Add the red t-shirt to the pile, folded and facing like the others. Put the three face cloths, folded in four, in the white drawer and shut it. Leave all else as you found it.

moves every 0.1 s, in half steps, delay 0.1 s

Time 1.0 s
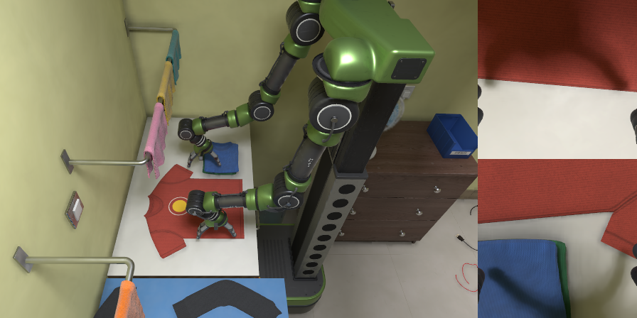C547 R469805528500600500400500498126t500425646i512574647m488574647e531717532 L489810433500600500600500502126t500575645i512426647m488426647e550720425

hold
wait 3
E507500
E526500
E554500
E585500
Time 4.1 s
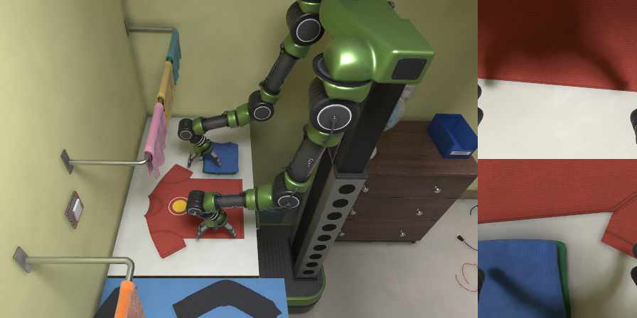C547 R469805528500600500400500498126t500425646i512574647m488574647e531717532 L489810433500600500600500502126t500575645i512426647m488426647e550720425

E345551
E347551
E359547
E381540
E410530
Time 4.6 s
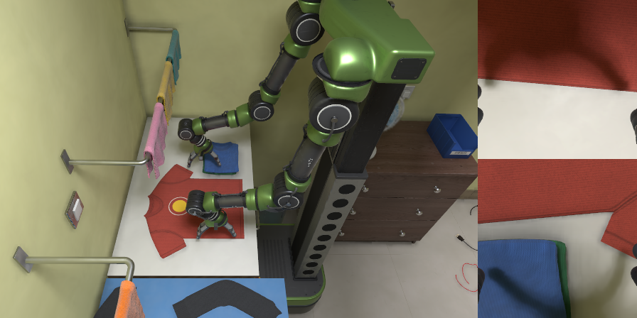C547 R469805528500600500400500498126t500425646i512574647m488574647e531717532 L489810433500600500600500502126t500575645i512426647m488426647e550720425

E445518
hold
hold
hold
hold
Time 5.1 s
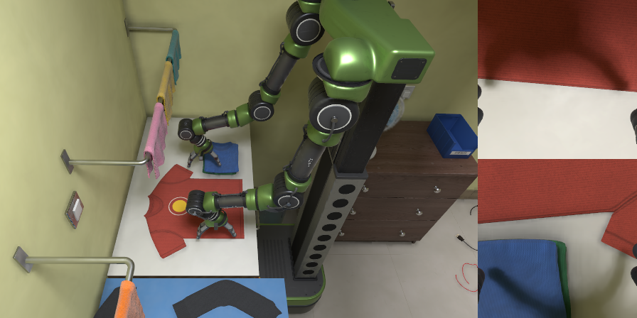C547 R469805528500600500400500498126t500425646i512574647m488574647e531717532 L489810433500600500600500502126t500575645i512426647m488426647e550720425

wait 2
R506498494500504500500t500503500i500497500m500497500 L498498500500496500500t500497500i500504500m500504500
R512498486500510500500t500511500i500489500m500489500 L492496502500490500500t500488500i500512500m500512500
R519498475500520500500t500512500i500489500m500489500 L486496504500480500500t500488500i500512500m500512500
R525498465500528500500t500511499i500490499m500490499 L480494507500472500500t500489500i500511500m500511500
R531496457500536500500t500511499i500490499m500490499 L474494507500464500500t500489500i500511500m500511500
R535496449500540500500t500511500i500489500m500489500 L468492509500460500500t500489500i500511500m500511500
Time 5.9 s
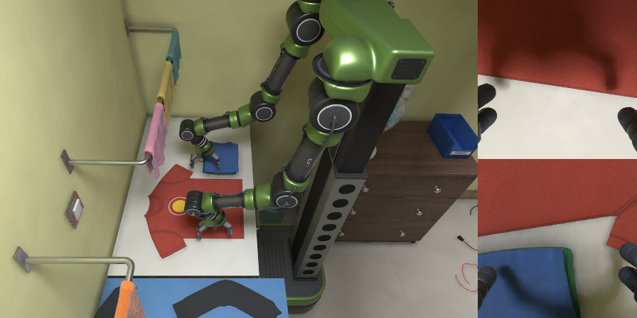C547 R471805525500600500400500506106t500438646i512561647m488561647e534717532 L487809434500600500599500511106t500562646i512439647m488439647e549720425

R539494447500544500500t500512500i500488500m500488500 L468492509500456500500t500489500i500511500m500511500
R539494445498546500500t500512500i500487500m500487500 L466492511500454502500t500489500i500511500m500511500
R539494445498546500500t500512500i500488500m500488500 L466492511500454502500t500489500i500511500m500511500
R541496445498546500500t500512500i500488500m500488500 L466492511500454500500t500489500i500511500m500511500
R539496445500546500500t500503500i500498500m500498500 L464490511500454500500t500489500i500512500m500512500
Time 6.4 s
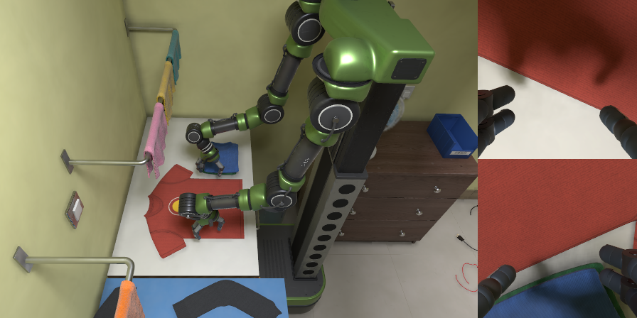C547 R479804513500600500408500539067t500458645i512542647m488542647e544720532 L479808436500600500590500543068t500543646i512458647m488458647e543719425

R539496443500546500500t500509499i500493500m500493500 L464490509502454500500t500496499i500503499m500503499
R539496445498546500500t500503500i500497500m500497500 L466492509502454500500t500485497i500512498m500512498
R541494445498544500500t500505500i500495500m500495500 L466492511500456502500t500497500i500502500m500502500
R541494445498544500500t500506499i500495499m500495499 L466492511500456502500t500487498i500511499m500511499
R541494445498546500500t500518496i500486498m500486498 L466492511500454502500t500503501i500498501m500498501
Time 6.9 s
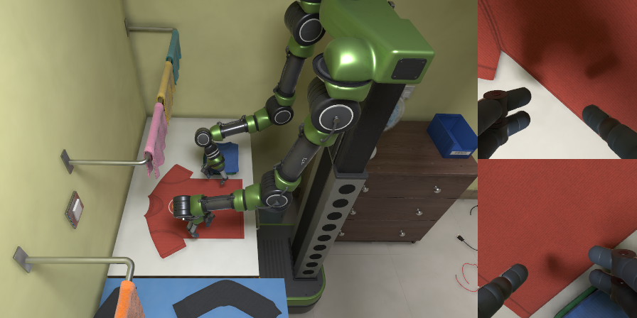C547 R486804501500600500425500566051t500466645i512534647m488534647e554721532 L472807438500600500572500569044t500530645i512469646m488469646e539718424

R539496445498546500500t500503500i500497500m500497500 L466492511500454500500t500504501
R539496445498546500500t500494502i500502501m500502501 L464492511500454500500
R539496445500546500500 L464492511500454500500i500498500m500498500
R539494443500546502500t500495501 L464492511502454502500
R541494445498546502500 L466492509502454502500
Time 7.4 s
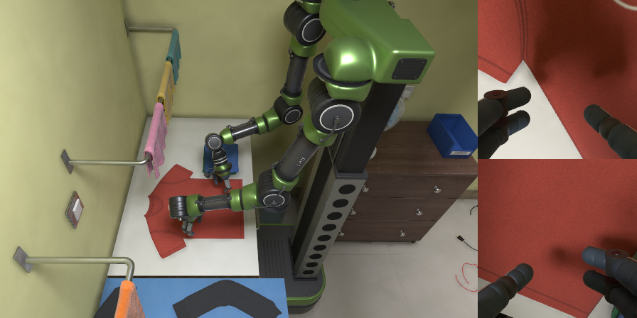C547 R493803491500600500447500585045t500468646i512531647m488531647e561721534 L465805440500600500549500587047t500533646i512468647m488468647e537717424

R541496445498544500500 L466492509500456502500
R539496445498544500500 L466490511500456500500
R539496445498544500500 L466492511500456500500
R535496449498542500500 L468492511500458500500
R533496455498538500500 L470492509500462502500
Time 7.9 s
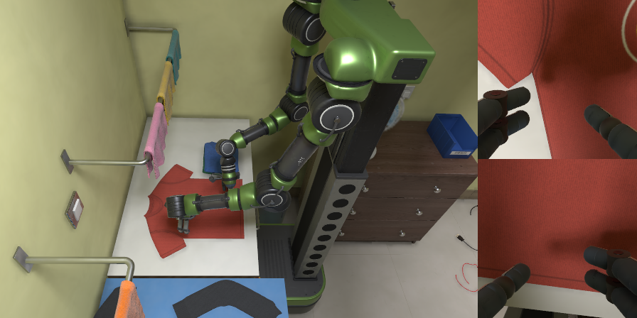C547 R502802479500600500479500598047t500467646i512531647m488531647e569721539 L457804442500600500516500599048t500533646i512468647m488468647e535717424

R527496463498530500500 L478494509500470502500
R521496471498522502500 L484494506500478502500
R514498484500514502500 L492496504500486500500
hold
hold
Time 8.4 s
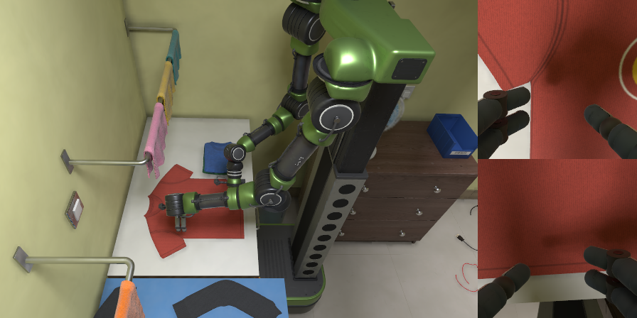C547 R506802472500600500497500600047t500467646i512531647m488531647e570720542 L453803444500600500498500600048t500533646i512468647m488468647e534717424

hold
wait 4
R504498502 L504498500
hold
hold
L502498500
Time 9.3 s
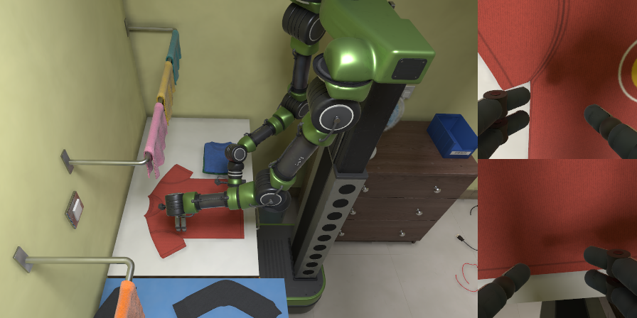C547 R506802473499600500498500600047t500467646i512531647m488531647e570720542 L453803444500600500497500600048t500533646i512468647m488468647e535717424

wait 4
Re500508500 L502498500e504510500
Re502516500 Le506518500
R502498500e502522502 L502498500e508526500
Re504526502 Le510528500
Re504530504 L502496500e510534500
R502498500e504534504 Le512538500
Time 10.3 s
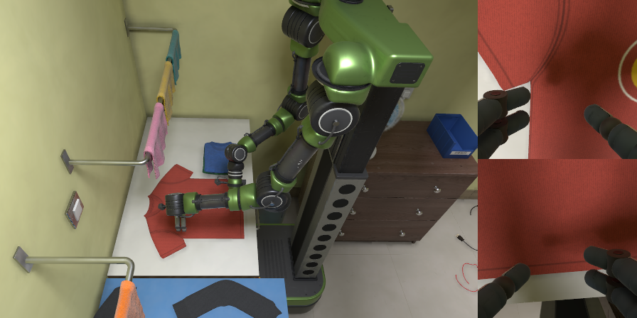C547 R506802472499600500498500600047t500467646i512531647m488531647e571724543 L453803444500600500497500600048t500533646i512468647m488468647e536721424

Re506540504 Le512544500
Re506544504 Le510548500
Re506548504 Le510550500
Re504550504 Le508554500
Re504552502 Le508556500
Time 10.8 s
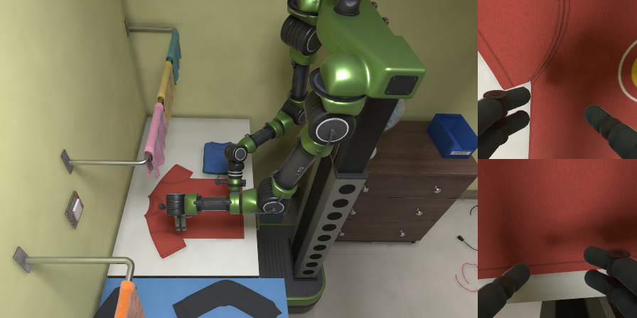C547 R506802472499600500498500600047t500467646i512531647m488531647e572731544 L453803444500600500497500600048t500533646i512468647m488468647e538729424

Re502554502 Le506556500
Re502554500 Le506556500
Re500554500 Le504556500
Re500556498 Le502556500
Re498556498 Le500556500
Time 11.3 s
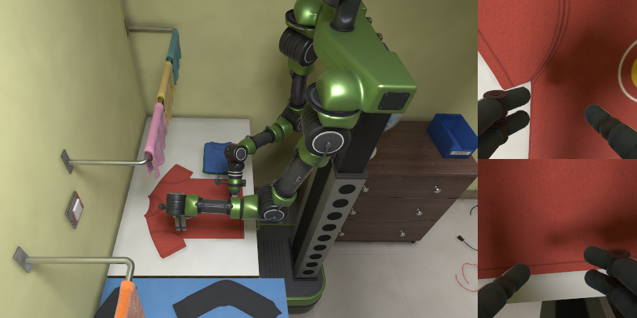C547 R506801472499600500498500600047t500467646i512531647m488531647e573742544 L453803444500600500498500600048t500533646i512468647m488468647e540740424

Re498556496 Le498556500
Re496556496 Le498554500
Re494556496 Le496554500
Re494556494 Le494554500
Re492558492 Le494554500
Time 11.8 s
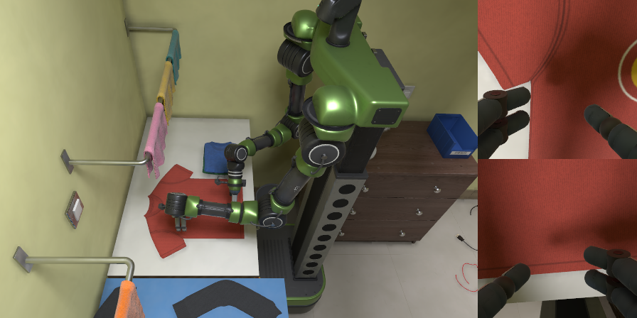C547 R506802472499600500498500600047t500467646i512531647m488531647e573755544 L453802444500600500498500600048t500533646i512468647m488468647e540754424

Re492558492 Le492554500
Re490558490 L502500500e490554500
R502500500e490554490 Le490550500
Re490546492 Le492542500
Re492538492 Le492534500
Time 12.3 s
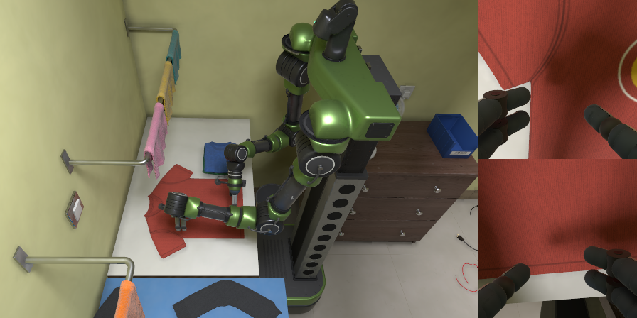C547 R506801472499600500498500600047t500467646i512531647m488531647e571767543 L453803444500600500497500600048t500533646i512468647m488468647e538764424

Re492530494 Le492526500
hold
Re494518494 Le496516500
L502502500
hold
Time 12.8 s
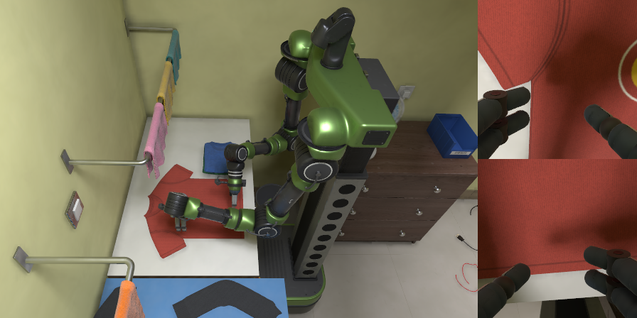C547 R506801472499600500498500600047t500467646i512531647m488531647e570771542 L453802443500600500498500600048t500533646i512468647m488468647e537768424

hold
hold
R504504498 L494500504
R504506494 L484502506
R506508486 L470504511
R507510480 L458508513
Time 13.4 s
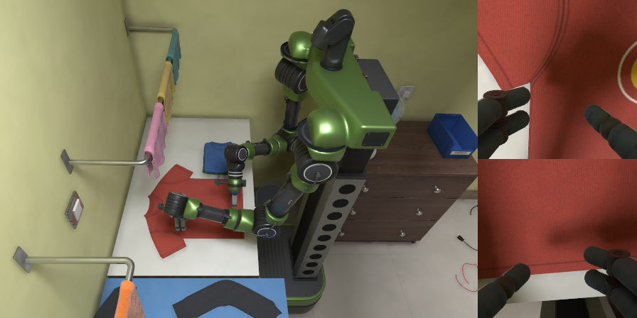C547 R506802472499600500498500600047t500467646i512531647m488531647e570772542 L452803444500600500497500600048t500533646i512468647m488468647e536768424

R509512476 L446510515
R511512472 L436510518
R513514470500500498500 L432510520
R513514468 L430510520
R513514468 L430510520
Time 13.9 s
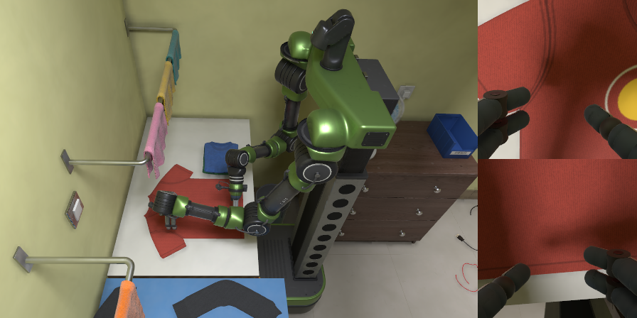C547 R508804467500600500498500600047t500467646i512531647m488531647e568772541 L441805447500600500498500600048t500533646i512468647m488468647e526765425

R511514468 L430510520
R511514468 L431512522
R511516470 L431512522
R511514472 L436510520
R511512474 L442508518
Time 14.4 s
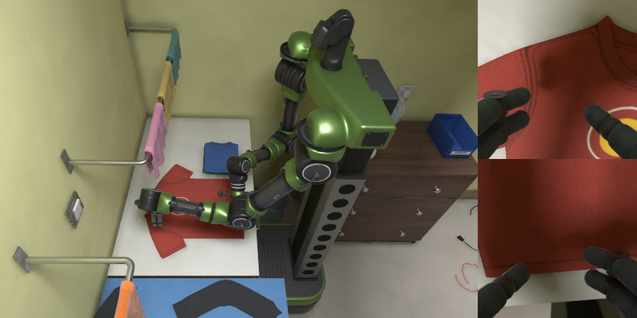C547 R510807460500600501498499600047t500467646i512531647m488531647e566772540 L427808451501600500497500600048t500533646i512468647m488468647e513758427

R509510478 L454506513
R508508484 L466504511
hold
hold
hold
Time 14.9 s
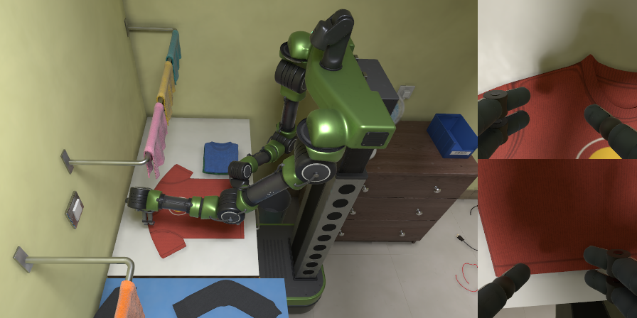C547 R511810456500600500498500600047t500467646i512531647m488531647e564772539 L417809454500600500498500600048t500533646i512468647m488468647e504751429

hold
R502502500 L502502500
R502506500 L502506500
R502510500 L502510500
R502516500 L504514500
R502520500498500500500 L504518500
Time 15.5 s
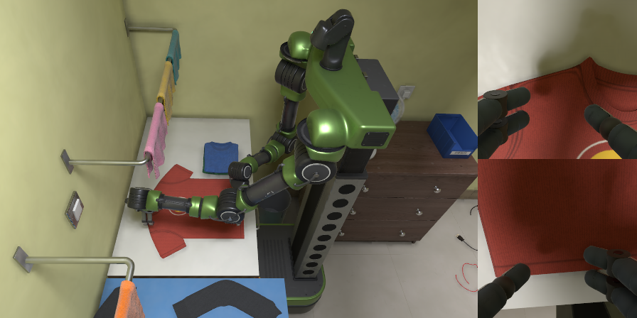C547 R511810456500600500498500600047t500467646i512531647m488531647e565772539 L417810454500600500497500600048t500533646i512468647m488468647e504751429

R502522500 L506522500500500502500
R502524500 L506524500
R504524500 L506526500
R504524500 L506524500
R504520500 L504522500
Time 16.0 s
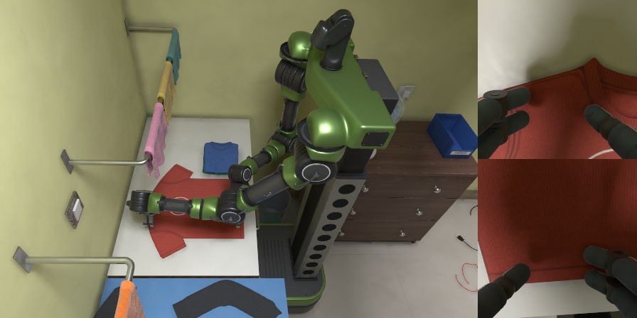C547 R512815456501600500498500600047t500467646i512531647m488531647e565772540 L418815454499600500497500600048t500533646i512468647m488468647e504751429

R502516500 L504516500
R502512500 L504512500
hold
hold
hold
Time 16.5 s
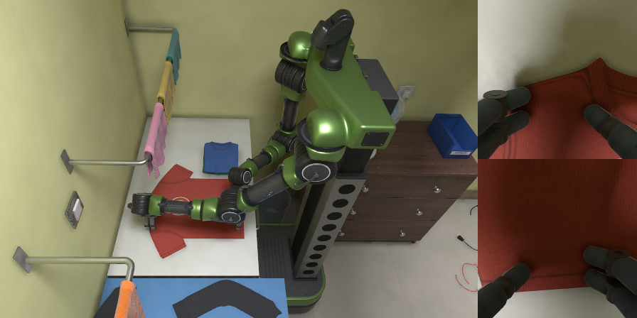C547 R512818456500600499498501600047t500467646i512531647m488531647e566772540 L418818454499600500497500600048t500533646i512468647m488468647e504752429

R502500502
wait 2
R502500500 L502500500
R502504500 L502502500
R502506500 L502504500
R502506500 L502506500
R502508500 L502508500
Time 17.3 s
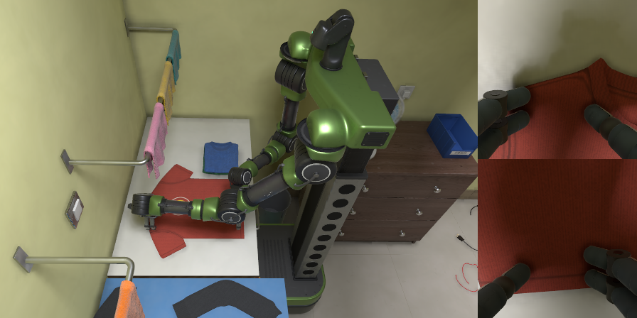C547 R512819456500600499498501600047t500467646i512532647m488532647e566772540 L418819454499600500498500600048t500533646i512468647m488468647e504751429

hold
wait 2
R502504502 L502504500t500501500
hold
Ri500501500m500501500
hold
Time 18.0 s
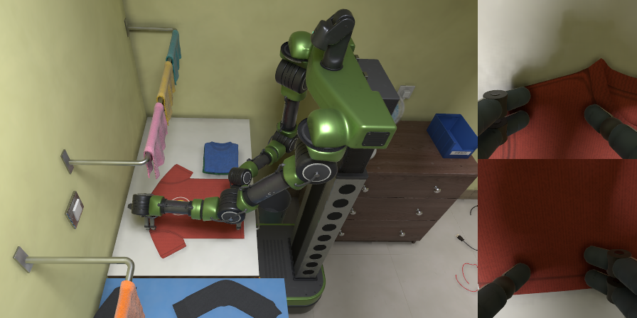C547 R512819456500600500498500600048t500467646i512532646m488532646e566772540 L418819454499600500498500600048t500533645i512468647m488468646e504751429

Lm500500501
R502504500t500499499
hold
Ri500501501 L502506500
hold
Rt500500501
Rt500503501i500496501m500497501 Lt500496500i500504500m500504500
Rt500504500i500495500m500496500 L502504500t500495500i500505500m500505500
R502506502t500505500m500495500 Li500505500
Rt500505500i500495500m500495500 Lt500495500i500505500m500505500
R502504500t500505500i500495500m500495500 Lt500495500i500505500m500505500
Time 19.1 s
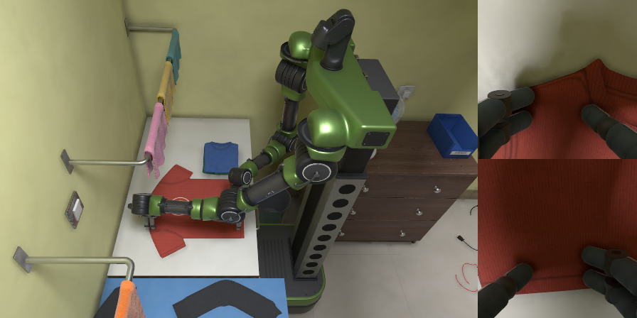C547 R512819456500600500498500600042t500470645i512529646m488529646e566772540 L418819454499600500498500600041t500530645i512472647m488471646e504751429

Rt500505500 Lt500495500i500505500
Rt500505500i500495500m500496500 Lt500495500i500505500m500505500
Rt500505500m500496500 Lt500495500i500505500
Rt500505500i500496500m500496500 Lt500495500i500505500m500504500
R502506500t500505500i500496500m500496500 L504506500t500495500i500505500m500504500
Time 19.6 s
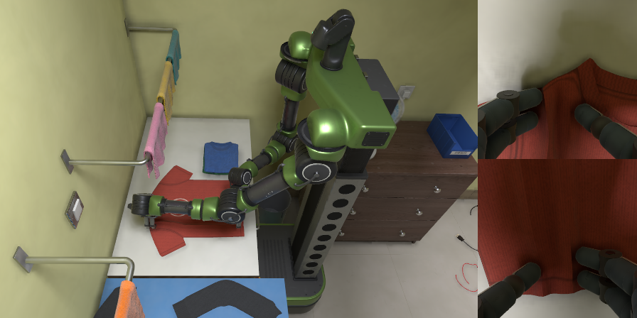C547 R512819456500600500498500600030t500477645i512524646m488524646e566772540 L418819454499600500498500600029t500523645i512479647m488477646e504751429

Rt500505500i500496500m500496500 Lt500495500i500505500m500504500
Rt500505500i500496500m500496500 Lt500495500i500505500m500504500
Rt500505500i500496501m500496501 Lt500496500i500505500m500504501
R502504502t500505500m500496501 L502504498t500496500i500505500m500504501
Rt500505500i500496501m500496501 Lt500496501i500505500m500504501
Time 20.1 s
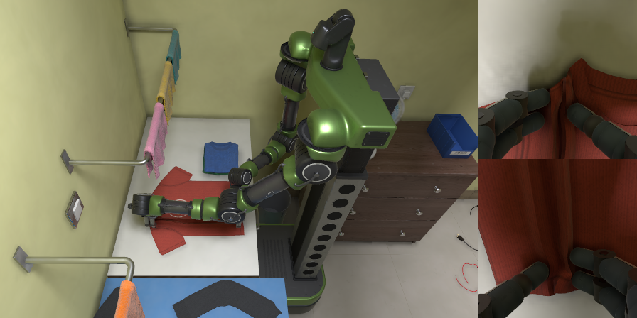C547 R512819456500600499498501600018t500484646i512519646m488519646e566772540 L418819454499600500498500600016t500517645i512486647m488482646e504751429

R502506502t500505500i500495500m500495500 L502506498t500496500i500506500m500505500
Rt500505500i500495500m500494500 Lt500495500i500506500m500505500
Rt500505500i500495500m500494500 Lt500494500i500506500m500505500
Rt500505500i500495500m500495500 L504504498i500507499m500505500
R502504500t500505500i500495500m500494500 Lt500500499i500507499m500505500
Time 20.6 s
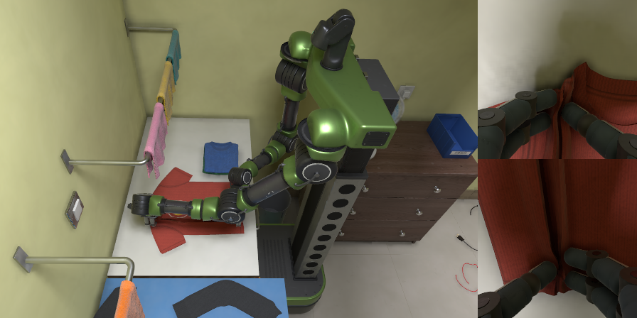C547 R512819456500600499498501600004t500492646i512514647m488512647e566772540 L418819454499600500498500600004t500511646i512492648m488488647e504751429

Rt500506500i500494500m500494500 Lt500500499i500508498m500506499
R502506500t500501499m500493499 Lt500500499m500507499
Ri500496499m500498499 Li500503499
R502506502t500515493i500488495m500488495 L504506502m500506500
Rt500527485i500480490m500479490 Lt500492497i500508497m500505498
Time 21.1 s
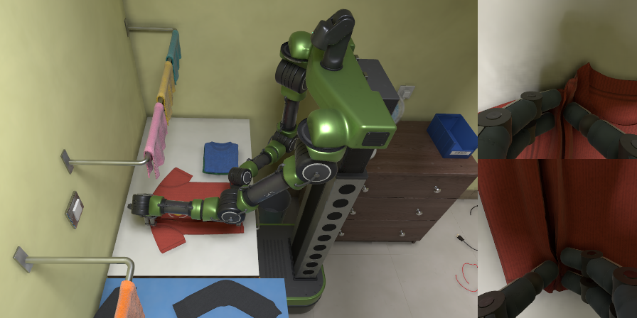C547 R512819456500600499498501600001t500492646i512511648m488510648e566772540 L418819453499600500497500600003t500514646i512495648m488492647e504751429

Rt500534477i500473486m500472485 Lt500480490i500517491m500514492
Ri500474486 Lt500470482i500526485m500523487
L502504500t500467480i500528483m500525485
Rm500473485
hold
R502506500 L504504500m500524486
hold
L502506500
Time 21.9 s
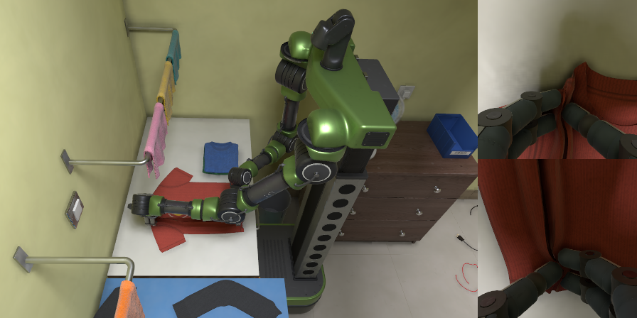C547 R512819456500600499498501600000t500496645i512509646m488509647e566772540 L418819454499600500497500600001t500513645i512496647m488494646e504751429

hold
hold
hold
L504504500
hold
hold
hold
L502506500
hold
R502504502
hold
L502504500
R502506500
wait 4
R504502502 L504500500
R504496504 L504494502502500500500
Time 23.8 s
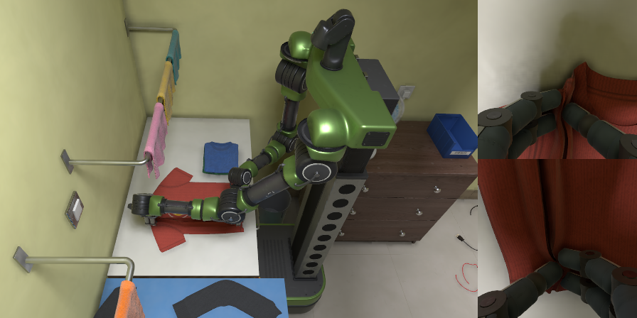C547 R512819456500600499498501600000t500496645i512509646m488509647e566772540 L418819454499600500497500600001t500513645i512496647m488494646e504751429

R504488504 L504486502504500500500
R504478506 L502478504506500500500
R504470508 L502468506506500500500
R504464510502500502500 L502464508508500498500
R504462512 L502462510510500498500
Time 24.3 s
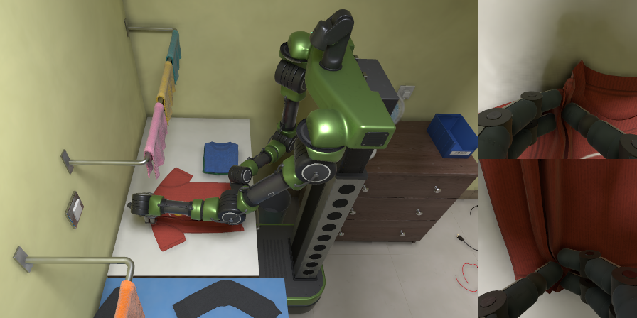C547 R512816457500600499498501600000t500496645i512509646m488509647e566772541 L418816454499600503497497600001t500513645i512496647m488494646e505752428

R504462512504500502500 L500462512512500500500
R504464514504500502500 L500462514514500500500
R502464516504500504500 L500462516516500502500
R503464520 L500464516516500500500
R503464522504500504500 L500464518518500500500
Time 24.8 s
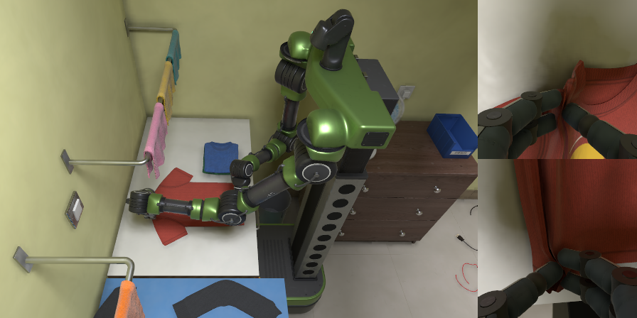C547 R512809459499600501498499600000t500496645i512509646m488509647e566772541 L418809457500599511497489599001t500513645i512496647m488494646e505752428

R503466522 L501464522518500500500
R503466524504500504500 L501466522518500502500
R503466524504500504500 L501466524516500502500
R505466524 L501466522516500502500
R503466524504500502500 L501466524516500502500
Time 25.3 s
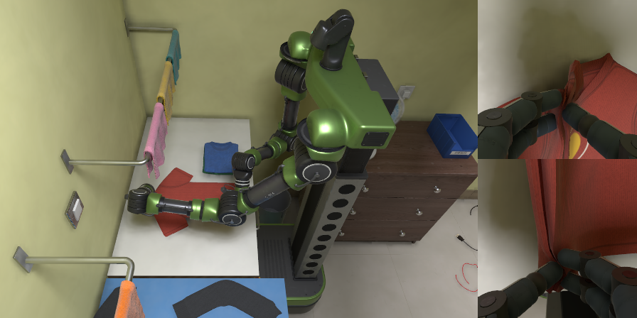C547 R512802464496600504498496600000t500496645i512509646m488509647e567772542 L418802461500597523497477597001t500513645i512496647m488494646e505752427

R503468524506500502500 L501466522518500500500
R503466524 L501466522518500500500
R503466524506500504500 L501464522518500500500
R503466524 L501464522518500502500
R503466524506500504500 L501466522520500501500
